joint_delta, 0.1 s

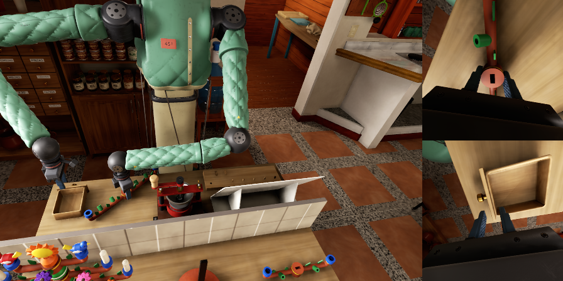R joints 55 86 -100 119 -119 53 -49, 442 -547 85, 0 0 -100, 100 3 0, 30. L joints 51 1 -97 90 50 -84 28, 485 -288 22, 0 1 -100, 91 41 0, 44. Torso joints 888. Base. Camera 1236 -127 975, -73 21 -65, 21 97 9

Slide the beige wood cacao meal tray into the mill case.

R497496499496497497502500 L500500500499501500499494 B500500500
